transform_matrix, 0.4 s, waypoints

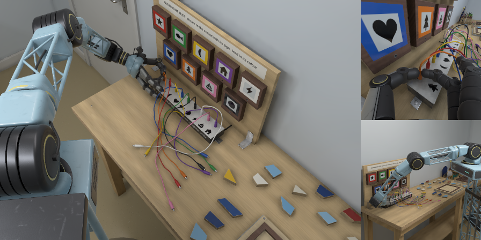R 760 -318 73, -35 -88 -32, -93 37 -3, 3, tips 0 -15 159, 30 94 176, 0 11 162, -30 95 176. Base. Camera -302 -284 1156, 60 -6 -80, -10 -99 0
matrix: -0.144 -0.927 -0.346 0.760 -0.285 0.374 -0.883 -0.318 0.948 -0.028 -0.318 0.073; gripper: 0.003; thumb: 0.000 -0.015 0.159; index: 0.030 0.094 0.176; middle: 0.000 0.011 0.162; ring: -0.030 0.095 0.176
base: 0.000 0.000 0.000

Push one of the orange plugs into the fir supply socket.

matrix: -0.143 -0.927 -0.347 0.760 -0.287 0.374 -0.882 -0.318 0.947 -0.026 -0.320 0.062; gripper: 0.001; thumb: 0.000 0.005 0.144; middle: 0.000 -0.022 0.136; ring: -0.030 0.094 0.176
